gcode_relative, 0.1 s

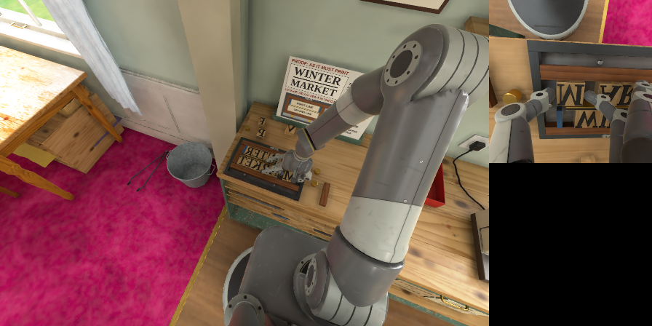R 459 136 45, 0 6 -100, 3 100 6, 54, tips 0 -41 176, 30 115 165, 0 36 177, -30 115 164. Base. Camera 2 180 878, 46 17 -87, 35 -94 0

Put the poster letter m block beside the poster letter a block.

G91 G1 X0.4 Y-0.8 Z1.1 A2.3 B-0.2 C0.0 S61.0
M100 (thumb) 0.0 -1.4 -0.1
M100 (middle) 0.0 1.3 0.7
